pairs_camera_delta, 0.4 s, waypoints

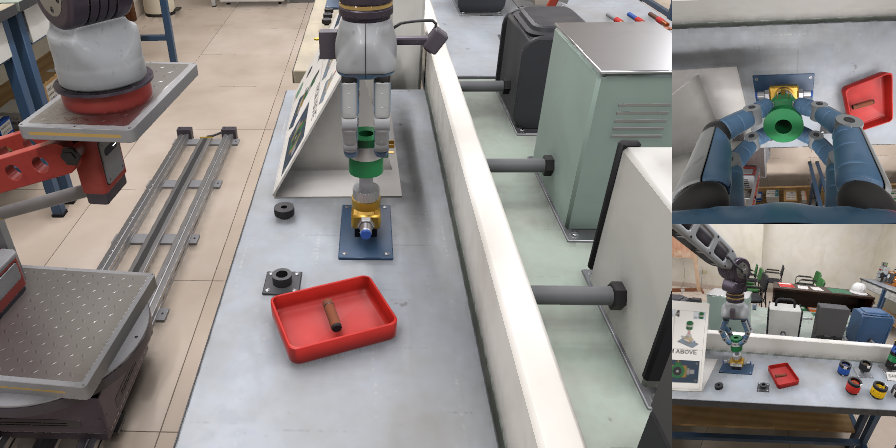R 38 -105 758, 3 84 54, -5 54 -84, 22, tips 19 -19 146, 18 18 146, -18 19 146, -18 -20 146. Base. Camera 463, -2 -84 -54

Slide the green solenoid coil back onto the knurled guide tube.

position x=+0 y=+3 z=+2 grip=-14 thumb thumb_x=+0 thumb_y=+11 thumb_z=-4 index index_x=+1 index_y=-14 index_z=-5 middle middle_x=+1 middle_y=-16 middle_z=-5 ring ring_x=+1 ring_y=+17 ring_z=-6 | base forward=+0 left=+0 turn_left=+0.0
